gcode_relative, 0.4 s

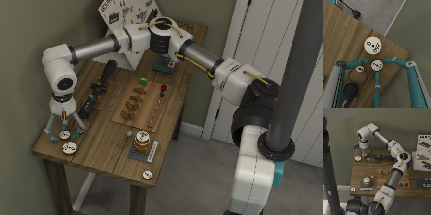R 656 -91 13, 8 0 -100, 100 1 8, 45, tips 0 -29 199, 25 14 199, -25 15 199. Camera 179 623 1092, 13 -66 -74, -96 -28 8

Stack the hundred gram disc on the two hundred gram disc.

G91 G1 X0.0 Y0.4 Z-1.2 A0.1 B3.4 C0.0 S45.8
M100 (index) 0.9 -0.1 0.1
